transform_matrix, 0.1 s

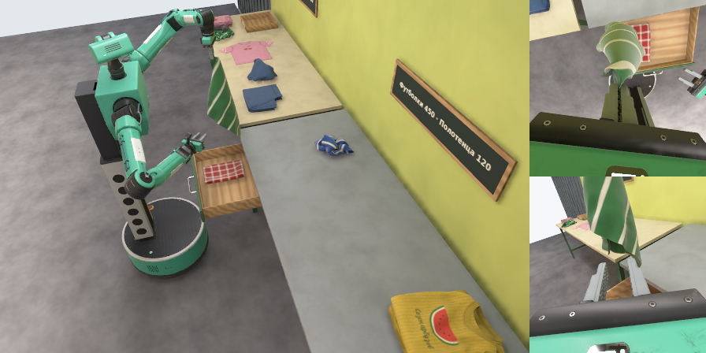R 400 -166 1087, 56 82 -10, 82 -57 0, 29. L 538 88 1404, 1 0 -100, -34 -94 0, 2. Base. Camera 423 -1884 2297, 13 73 -68, 97 -23 -6
right matrix: 0.057 0.824 0.564 0.400 0.079 -0.567 0.820 -0.166 0.995 -0.002 -0.097 1.087; gripper: 0.029
left matrix: 0.941 -0.338 0.009 0.538 -0.338 -0.941 0.000 0.088 0.008 -0.002 -1.000 1.404; gripper: 0.002
base: 0.000 0.000 0.000

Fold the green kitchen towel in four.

right matrix: 0.057 0.824 0.564 0.400 0.078 -0.567 0.820 -0.166 0.995 -0.003 -0.097 1.087
left matrix: 0.941 -0.340 0.009 0.538 -0.340 -0.941 -0.001 0.088 0.009 -0.002 -1.000 1.404; gripper: 0.000
